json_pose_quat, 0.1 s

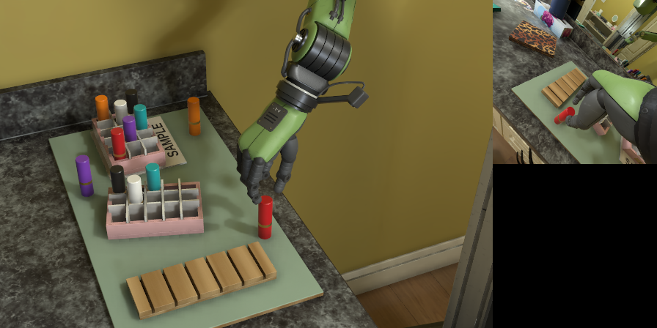R 287 -359 100, 3 -1 -100, 95 -30 3, 15, tips 15 26 124, 15 69 125, 7 43 74, -10 40 66. Base. Camera 1030 86 814, -66 -43 -61, -55 84 0
{"arm": {"position": [0.287, -0.359, 0.100], "rotation": [0.011, 0.805, 0.593, 0.010], "gripper": 0.015, "thumb": [0.015, 0.026, 0.124], "index": [0.015, 0.069, 0.125], "middle": [0.007, 0.043, 0.074], "ring": [-0.010, 0.040, 0.066]}, "base": [0.000, 0.000, 0.000]}

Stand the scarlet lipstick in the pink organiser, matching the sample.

{"arm": {"position": [0.290, -0.362, 0.083], "rotation": [0.014, 0.810, 0.587, 0.010], "gripper": 0.009, "thumb": [0.015, 0.031, 0.124], "index": [0.015, 0.064, 0.125]}}
